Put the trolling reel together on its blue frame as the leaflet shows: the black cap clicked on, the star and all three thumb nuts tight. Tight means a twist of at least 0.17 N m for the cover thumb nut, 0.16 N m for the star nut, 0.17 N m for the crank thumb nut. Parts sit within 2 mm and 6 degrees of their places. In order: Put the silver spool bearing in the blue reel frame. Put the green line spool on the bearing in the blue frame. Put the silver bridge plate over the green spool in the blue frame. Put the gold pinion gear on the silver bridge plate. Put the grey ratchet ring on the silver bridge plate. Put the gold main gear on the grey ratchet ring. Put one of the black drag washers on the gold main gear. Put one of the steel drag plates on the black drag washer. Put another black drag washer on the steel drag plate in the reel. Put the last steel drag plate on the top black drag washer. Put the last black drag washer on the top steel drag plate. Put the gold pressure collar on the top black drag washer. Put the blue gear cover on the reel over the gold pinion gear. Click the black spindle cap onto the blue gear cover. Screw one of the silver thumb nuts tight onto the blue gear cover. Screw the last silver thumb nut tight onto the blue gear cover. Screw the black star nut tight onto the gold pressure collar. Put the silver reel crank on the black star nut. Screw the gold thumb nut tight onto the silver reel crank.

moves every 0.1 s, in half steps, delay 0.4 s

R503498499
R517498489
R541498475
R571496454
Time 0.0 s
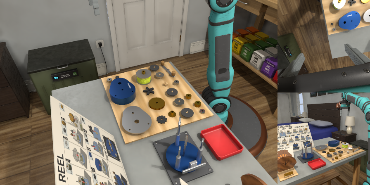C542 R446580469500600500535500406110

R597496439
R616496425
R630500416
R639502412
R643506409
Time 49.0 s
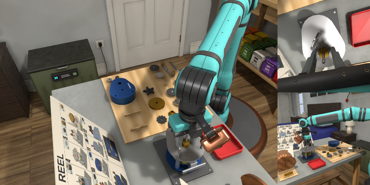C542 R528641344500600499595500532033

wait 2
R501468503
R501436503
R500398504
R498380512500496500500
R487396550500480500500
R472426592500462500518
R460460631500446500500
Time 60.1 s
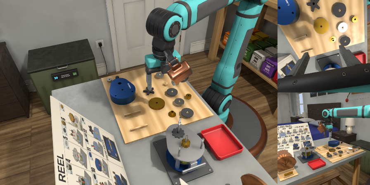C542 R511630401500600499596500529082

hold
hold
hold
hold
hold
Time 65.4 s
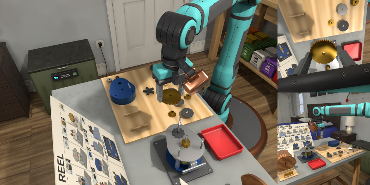C542 R520620370500600501592500539067

hold
hold
hold
hold
hold
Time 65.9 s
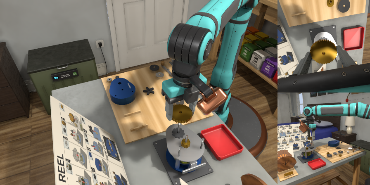C542 R524619355500600500592500540067

hold
R500496504
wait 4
R503500504
R503506504
R503512504
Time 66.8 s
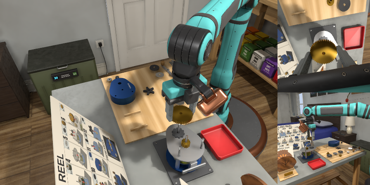C542 R524620355500600500592500540067

R501518503
R501522503
R501528503
R501528503
R501526503
R501526503
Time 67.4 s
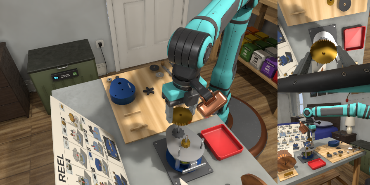C542 R524623355500600500592500540067

R501532503
R501546503
R503558504
R501558503
R503550504
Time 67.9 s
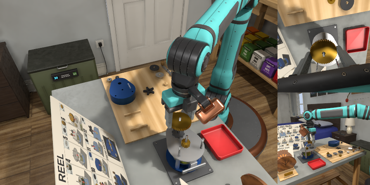C542 R524629355500600500592500540067

R501530503
hold
hold
hold
R501498503500500500514
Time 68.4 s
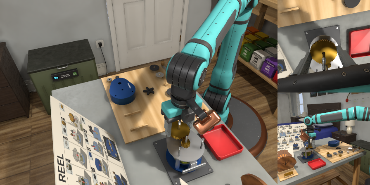C542 R524640355500600500592500540067

R501498503500500500510
hold
hold
hold
hold
R502466501
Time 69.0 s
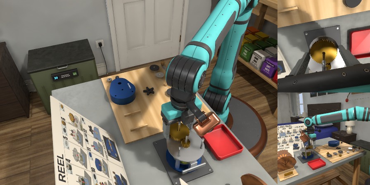C542 R524640355500600500592500540077

R501432503
R503392504
R507376515500500500486
R525398559500502500500
R544438606
R558482644500504500500
R565514656500504500500
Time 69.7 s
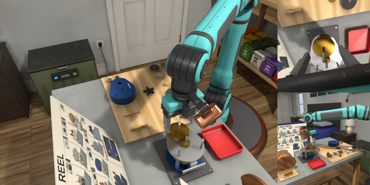C542 R524627356500600500592500540067

R561554647500506500500
R553588629
R539616596500506500500
R528626565
R517620536502504501500
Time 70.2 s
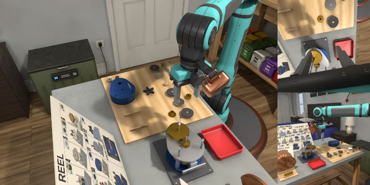C542 R534623380500600500592500538063

R510602519
R506568510
hold
hold
hold
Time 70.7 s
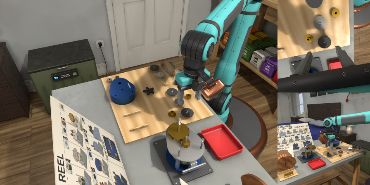C542 R539646393500600500594500535063

hold
hold
hold
R503498499
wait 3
R500520500
R500540500498502499500
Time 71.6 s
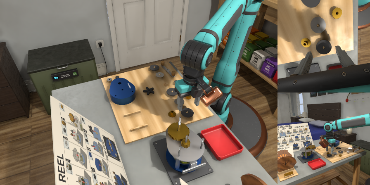C542 R539651394500600500594500535063

R500550500
R502544501
R502528501500500500500
hold
hold
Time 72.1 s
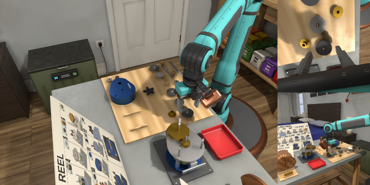C542 R539655393500600500594500535063

hold
hold
R502498501500500500477
hold
hold
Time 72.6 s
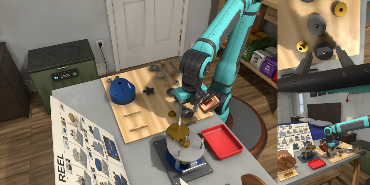C542 R539659393500600500594500535063

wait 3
R502482501
R502464501
R502446501
R502438501
R502450501
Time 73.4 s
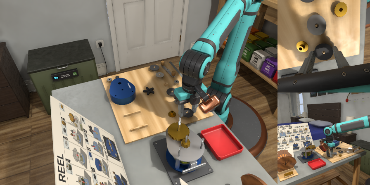C542 R539658393500600500594500535049

hold
hold
hold
hold
R501472498
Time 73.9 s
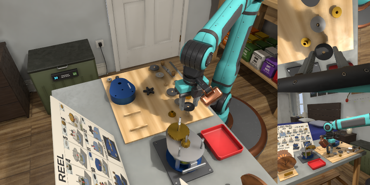C542 R539649393500600500594500535049

R500442496
R494410485
R489392471
R478388445
R467392418
R458410393
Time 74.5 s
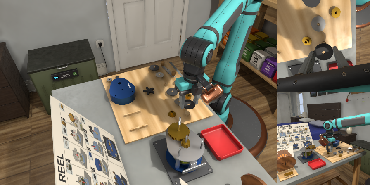C542 R539644393500600500594500535049

R451430377501500498500
R451456373
R453474378
R459488396498500499500
R466496416
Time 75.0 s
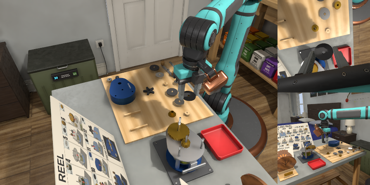C542 R533624379500600500594500535049

R478498445
hold
hold
R500498500
hold
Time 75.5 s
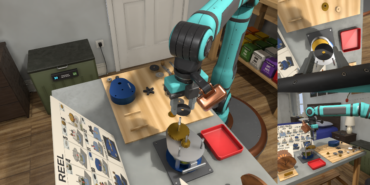C542 R525620358502600500594498535049

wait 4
R502496505
hold
hold
R501498503
hold
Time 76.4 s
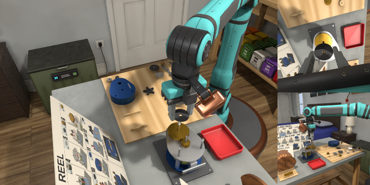C542 R524620355502600500594499535049

hold
R501502503
R501506503
R501512503
R501516503
R501522503
R502526501
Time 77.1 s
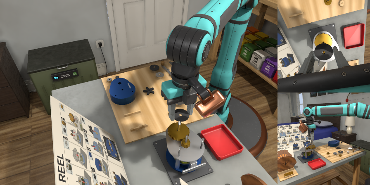C542 R524621355502600500594499535049

R502528501
R504526502
R503524504
R501526503
R501536503
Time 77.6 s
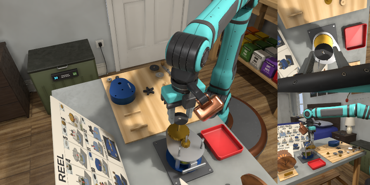C542 R524626355502600500594499535049

R501548503
R501548503
R501542503
R501526503
hold
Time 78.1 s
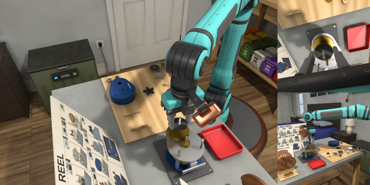C542 R524632355502600500594499535049

hold
hold
R503498504500500500514
R503498504500500500510
hold
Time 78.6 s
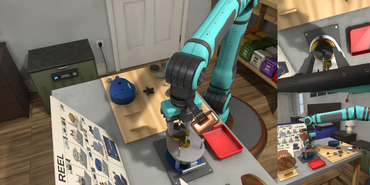C542 R524638355501600500594499535049

hold
hold
hold
R501468503
R501438503
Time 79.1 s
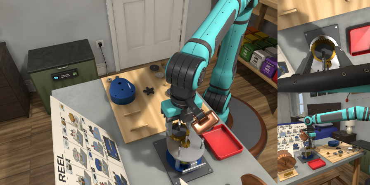C542 R524638355501600500594499535059

R502402508
R504388523500500500497
R512410566500500500507
R521446612
R528478650
R532496666501500503500
R532516668
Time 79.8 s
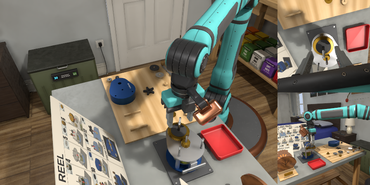C542 R524624357501600500594499535056

R532536663
R529564651
R526590632
R520610602
R515620572
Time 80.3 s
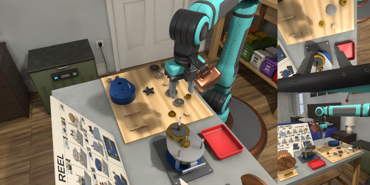C542 R529621386501600499594500535056

R509612542
R507596524
R503564511
hold
hold
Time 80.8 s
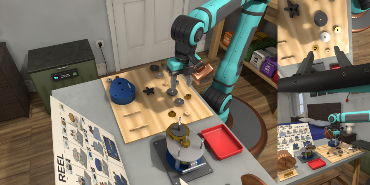C542 R533640408501600500594500535056

hold
hold
hold
hold
hold
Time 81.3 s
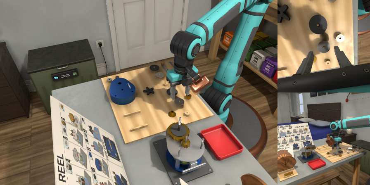C542 R533651410500600500594500535056

R503498499
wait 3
R502520501
R502540501499500502500
R502550501
R504544502
R502528501
hold
hold
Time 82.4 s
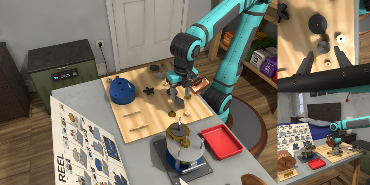C542 R533654409500600500594500535056

hold
hold
R502498501500500500477
hold
hold
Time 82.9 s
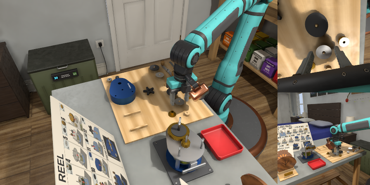C542 R533659409500600500594500535056

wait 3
R503482499
R503464499
R502444501
R504438502
R502452501
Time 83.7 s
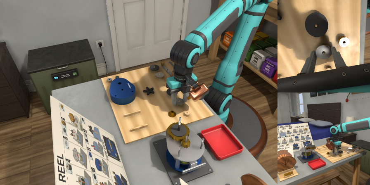C542 R533659409500600500594500535041

R502470501
hold
hold
hold
hold
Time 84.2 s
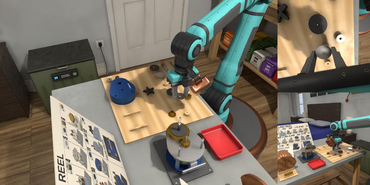C542 R533650409500600500594500535041

R501472498
R501444494
R498412478
R496396461
R489392432
R485398407
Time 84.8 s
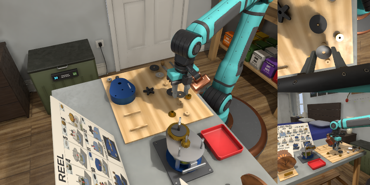C542 R533647409500600500594500535041

R479414379
R477432362499500497500
R476452352
R475468350
R477482358
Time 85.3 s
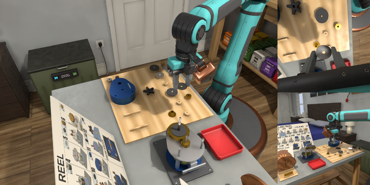C542 R531628398500600500594500535041

R480490370
R483496390
R485500410
R490500442
R496500470
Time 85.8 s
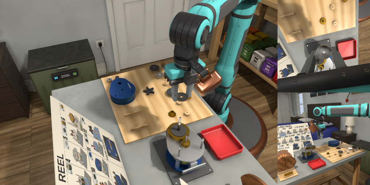C542 R526620370501600500594499535041

hold
hold
hold
hold
hold
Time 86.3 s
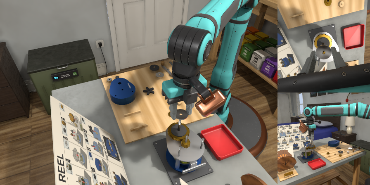C542 R524620355501600500594499535041

hold
R500496504
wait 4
R501502503
R501508503
R501512503
R501516503
R501520503
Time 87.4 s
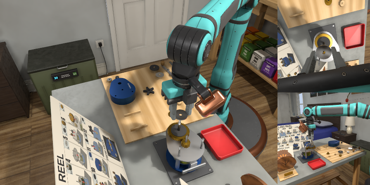C542 R524620355501600500594499535041

R503524504
R503526504
R503526504
R502524501
R502526501
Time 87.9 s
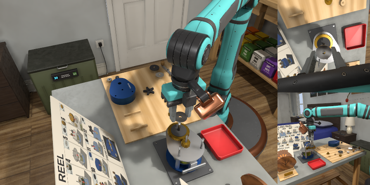C542 R524624355501600500594499535041

R502534501
R501542503
R501544503
R501538503
R501526503
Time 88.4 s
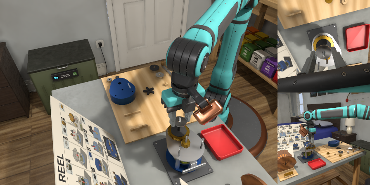C542 R524629355501600500594499535041

hold
hold
hold
hold
R503498504500500500514
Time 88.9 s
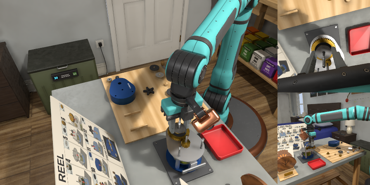C542 R524637355501600500594499535041

R503498504500500500510
hold
hold
hold
hold
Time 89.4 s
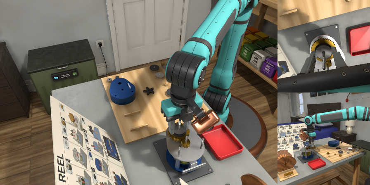C542 R524637355501600500594499535053

R501468503
R501436503
R500404512
R502392526500500500513
R505416571
R507448616
R511478652
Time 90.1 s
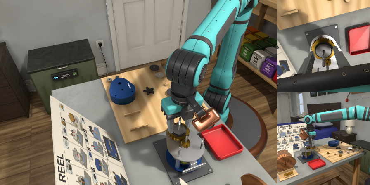C542 R524632355501600500594499535051

R511492668
R512502670
R512512670
R512526670
R512542666
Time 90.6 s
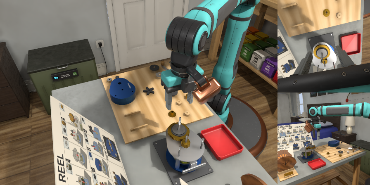C542 R525620377501600499594499535064

R511564654
R511586638
R509604610
R506614581
R504608550
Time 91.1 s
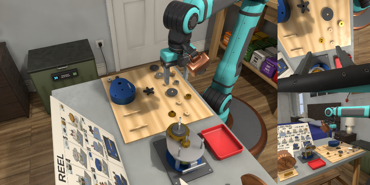C542 R526624406501600499594499535064

R503594529501500503500
R501564514
hold
hold
hold
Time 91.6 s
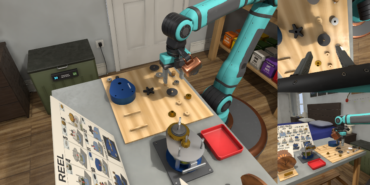C542 R527644424501600499594499535064

hold
hold
hold
hold
R503498499
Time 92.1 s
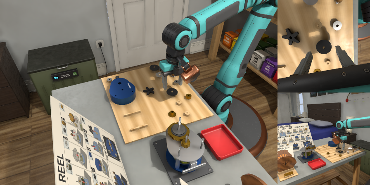C542 R527651426500600499594500535064

R504500497
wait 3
R502518501502500501500
R501538503
R501548503
R500544500
R500528500
hold
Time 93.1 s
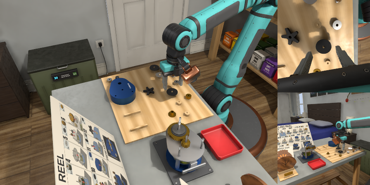C542 R527652425500600500594500535064

hold
R502500501
hold
hold
R502498501500500500477
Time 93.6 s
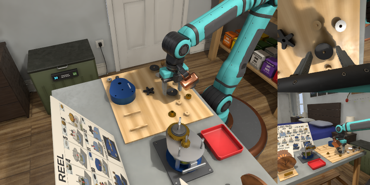C542 R527659425500600500594500535064

hold
hold
hold
hold
hold
R502482501
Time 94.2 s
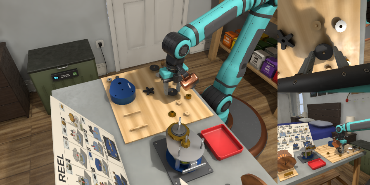C542 R527659425500600500594500535049

R502466501
R502446501
R502438501
R502450501
hold
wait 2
